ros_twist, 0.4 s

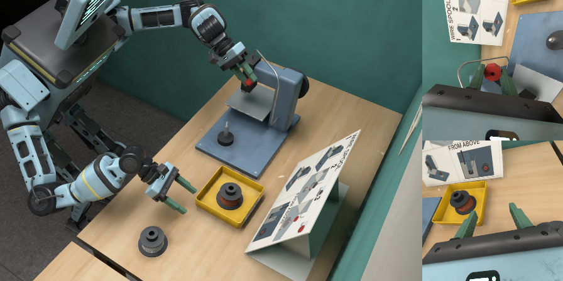R 689 -254 94, 83 7 -55, 9 -100 0, 70. L 708 157 273, 77 -12 -63, -60 19 -77, 34. Base. Camera 1027 -905 1164, -26 62 -74, 90 43 4

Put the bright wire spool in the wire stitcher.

right_twist: {linear: {x: -0.151, y: -0.180, z: 0.026}, angular: {x: 0.01, y: 0.01, z: -0.28}}
right_gripper: {position: 0.070}
left_twist: {linear: {x: 0.000, y: 0.000, z: 0.000}, angular: {x: 0.00, y: 0.00, z: 0.00}}
left_gripper: {position: 0.000}
cmd_vel: {linear: {x: 0.000, y: 0.000}, angular: {z: 0.000}}
